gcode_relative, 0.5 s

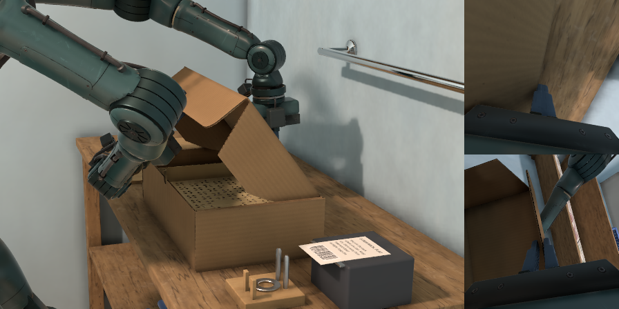R 416 50 242, 69 49 53, -58 -6 81, 11. L 605 92 104, 7 0 -100, 99 8 7, 0. Base. Camera 186 -1273 493, 23 94 -26, 97 -24 0

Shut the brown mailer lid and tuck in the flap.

T1 G91 G1 X-2.9 Y-0.7 Z-26.4 A-1.8 B20.7 C0.0 S54.7
T2 G91 G1 X-2.2 Y0.0 Z0.6 A0.2 B-1.1 C0.2 S0.0
